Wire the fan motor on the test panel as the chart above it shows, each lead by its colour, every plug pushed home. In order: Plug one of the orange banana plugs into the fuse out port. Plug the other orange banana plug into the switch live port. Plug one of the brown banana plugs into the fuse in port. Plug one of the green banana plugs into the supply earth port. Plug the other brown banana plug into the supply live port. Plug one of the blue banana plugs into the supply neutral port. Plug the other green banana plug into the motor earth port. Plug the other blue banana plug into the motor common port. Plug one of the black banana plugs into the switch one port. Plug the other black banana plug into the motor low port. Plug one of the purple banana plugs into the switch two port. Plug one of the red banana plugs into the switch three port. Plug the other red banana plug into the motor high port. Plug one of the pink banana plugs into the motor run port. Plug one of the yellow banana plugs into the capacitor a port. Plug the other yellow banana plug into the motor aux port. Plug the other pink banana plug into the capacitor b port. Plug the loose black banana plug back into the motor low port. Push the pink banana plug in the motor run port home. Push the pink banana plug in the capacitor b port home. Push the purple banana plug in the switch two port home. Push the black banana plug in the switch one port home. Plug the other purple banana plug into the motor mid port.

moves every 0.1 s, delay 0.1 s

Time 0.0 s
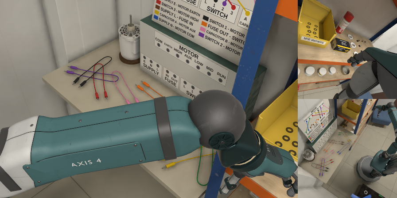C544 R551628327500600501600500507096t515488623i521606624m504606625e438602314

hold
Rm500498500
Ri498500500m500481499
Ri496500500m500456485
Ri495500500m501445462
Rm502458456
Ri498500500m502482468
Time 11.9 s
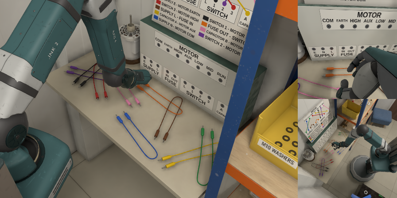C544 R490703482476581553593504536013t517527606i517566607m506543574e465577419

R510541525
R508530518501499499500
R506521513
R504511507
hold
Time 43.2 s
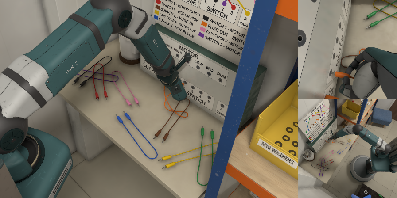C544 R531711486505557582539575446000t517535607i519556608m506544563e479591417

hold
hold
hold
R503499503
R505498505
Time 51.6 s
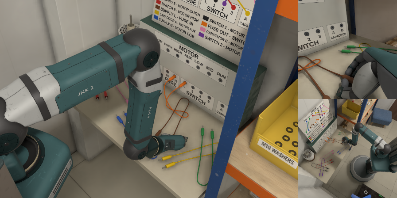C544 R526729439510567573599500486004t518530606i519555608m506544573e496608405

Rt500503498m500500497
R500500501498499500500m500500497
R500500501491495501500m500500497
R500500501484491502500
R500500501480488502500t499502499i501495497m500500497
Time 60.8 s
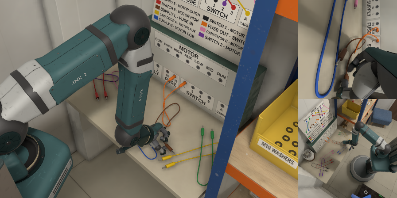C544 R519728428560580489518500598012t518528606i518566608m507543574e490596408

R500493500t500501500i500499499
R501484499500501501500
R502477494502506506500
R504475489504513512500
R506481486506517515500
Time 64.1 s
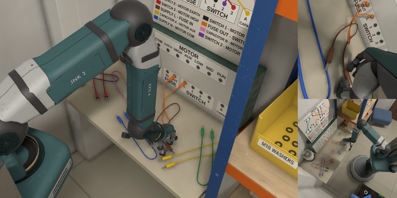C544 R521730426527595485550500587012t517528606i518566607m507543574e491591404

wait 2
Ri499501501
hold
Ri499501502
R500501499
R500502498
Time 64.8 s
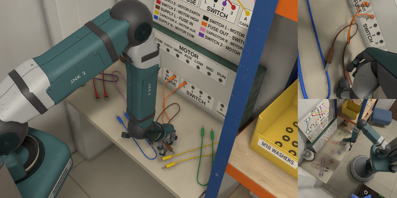C544 R521729426527595485550500587012t517528606i517566608m507543574e491590404

R501503498
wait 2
Rt500505500i500495501
hold
Ri501495500
Rt500502500i500495500
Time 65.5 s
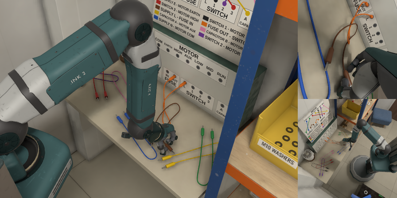C544 R521730426527595485550499587006t517532606i518562607m507543574e491590404

Ri500495501
Rt500501500
Rt500499499i500499500
Rt501504498i501497498m500500498
Rt501508496i501494496m500500497
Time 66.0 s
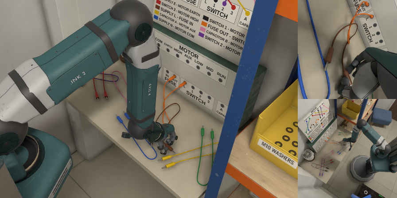C544 R521730426527595485550500587004t517532606i518559607m507543574e492591404

Rt501508496m500500497
Rt501509496i501492497m500500497
Rm500500497
R500500499m500500497
R500497499m500500497
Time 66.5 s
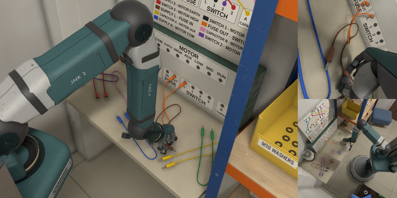C544 R521730426527595485550500587000t518535605i519557606m507543568e492591404

R500493499m500500497
R500489500t501505498i501495498m500500497
R500487500t501502499i501497499m500500497
R500487500m500501498
R500489499i500497499m500501498
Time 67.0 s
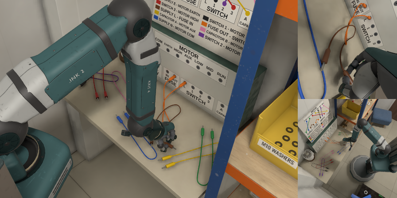C544 R521725426527595485550500587001t518535606i519557607m507543564e490585402

R500493500m500501499
R500498500
hold
hold
R494500504500498500500t500504498i501496498
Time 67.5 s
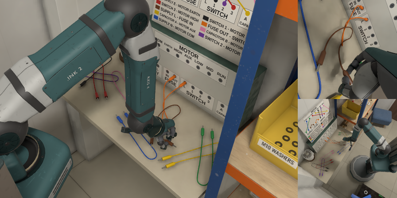C544 R521723426527595485550500587002t518534606i518557607m507545563e489584402

R486499510500496500500t500507497i501493497
R478493516500493500500
R475485521499491500500t501509496i501492496
R479475526496487499500
R486470532491482498500
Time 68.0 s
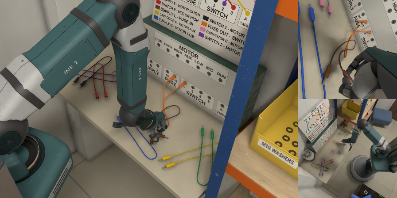C544 R511715436531594486534503594001t517535606i519557607m507545563e482578407

R492478543485474497500t502511495i502490495
R494490552482468495500t502512494i502489494
R495497557480464495500t502510495i502490495
R494498556481464495500t502512494i502489494
R494498556482464495500t503514492i503487492
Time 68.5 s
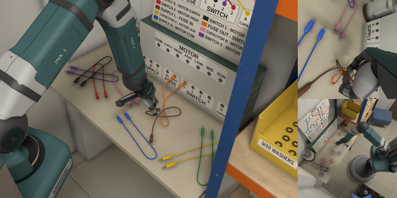C544 R509711459548585480485531594000t517535606i519556607m507545563e471575414

R493498556483464495500t502516491i503486491
R494499556484465496500t503517490i504484490
R495499554485466496500t503518490i504483489
R502500550488472497500
R509502545491480498500
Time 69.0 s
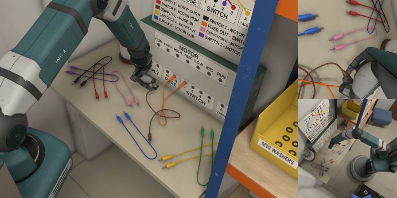C544 R508710487564577491440556558000t518536606i519556607m507545563e465588424

R516503536496490499500
R519504526
R516503517
R511502511500501500500
R506500506
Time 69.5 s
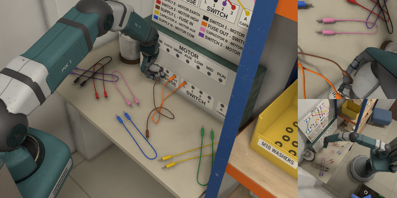C544 R515712500565576493436559550000t518536606i519556608m507545563e467603428

Rt502514493i503486491m500501499
Rt502510496i502490494
R500500500t502507497i502492495
hold
hold
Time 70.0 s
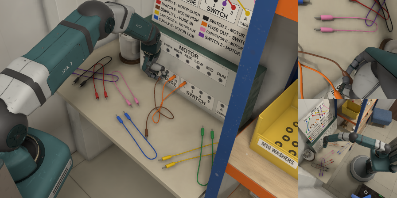C544 R516712500565576493436559550001t518535606i520556608m507546562e468604428

hold
R501500501506504498500
R503501503510508497500
R504501503508507498500
R503501503
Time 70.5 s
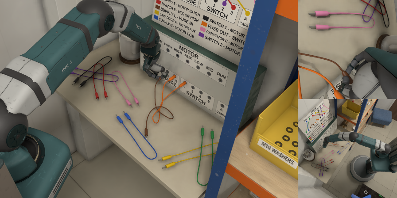C544 R517712502566575495442554561001t518535606i520556608m507546562e468602428

R503501503
R503500503
R503500503
R502499503t501509496i501491495m500500501
R502498503t501511495i501490494
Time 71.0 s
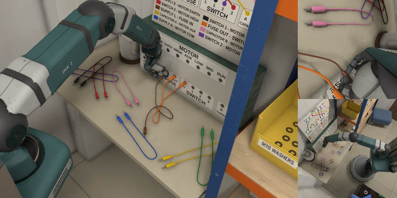C544 R518712502566575495442555561001t519535606i520556607m507546562e468603428

R502496503t501513493i501488492
R501495504t501515493i501486491
R501495505t501516491i502485489
Rt501518490i501483488
Ri502483488
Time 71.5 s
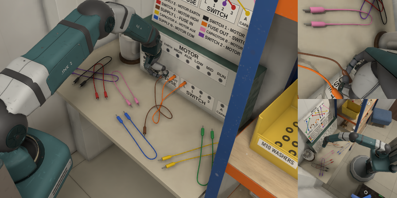C544 R518711503566575495442555561000t520536606i520556607m507546563e468603428

hold
hold
R502498502500500500500
hold
R500499500
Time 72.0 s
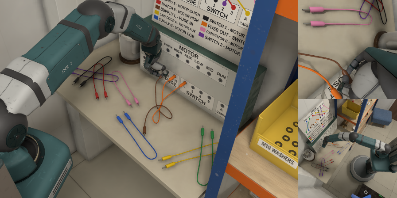C544 R518711503566575495442555560000t520536606i519556607m507546563e468603428

R496500497
R494500495500499500500
R493499494t501515492i503485490
R496498496t501511495i503488493m500500499
Rt500507497i501492495
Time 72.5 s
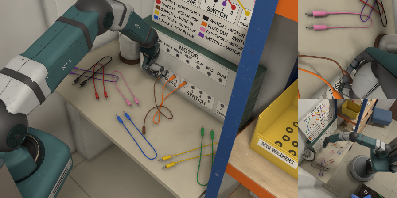C544 R516710501566575496442555560000t519536606i519556608m507546563e467599428

Ri502492495
R500500500
hold
hold
hold
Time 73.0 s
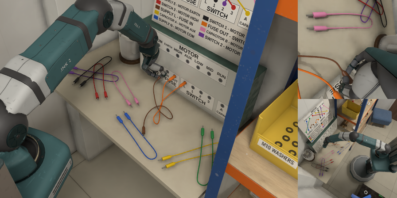C544 R516711501566575496442555560001t518535606i519556608m507546562e467599428

hold
R502504500499501501500
R505507500
R505507501499501501500
R504502503
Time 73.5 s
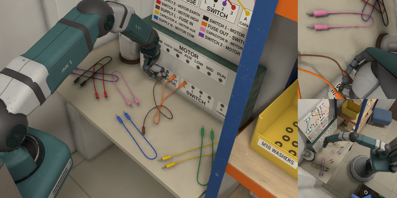C544 R517713501565576494442555560001t518535606i519556608m507546562e468603428

R503500503
R503500503
R503500503
R502499502
R501497502
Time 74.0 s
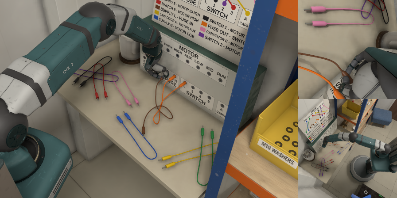C544 R518713503565576494442555560001t518535606i519556608m507546562e468605428

R501496502
R500494503
R501494503t502509496i501489493m500500501
R501495503t502511495i502488492
R501497502t503513494i503486490
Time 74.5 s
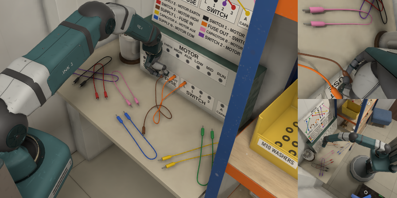C544 R518711503565576494442555560001t518535606i518557608m507546563e468604428

Rt503515493i504484489
Rt503516491i504483487
Rt503517490i504482486
hold
R501498501501499499500t503517491
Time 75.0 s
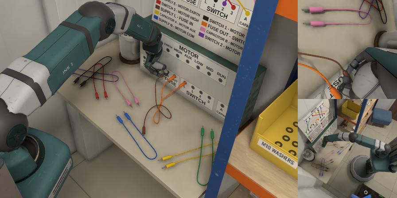C544 R518711504565576494442555560001t518536606i519557608m507546563e468604428

R500499500504496496500
R500499500508494493500
R500498500509492491500
R500498501508493491500
R502497502
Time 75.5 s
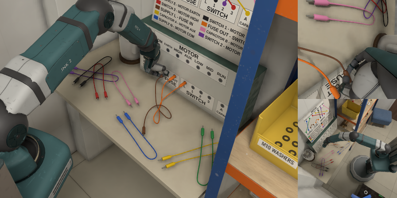C544 R519711504573568509442555560001t518536606i519557608m507546563e467599427

R504497503
R505497504
R506497505
R507497506
R508497507
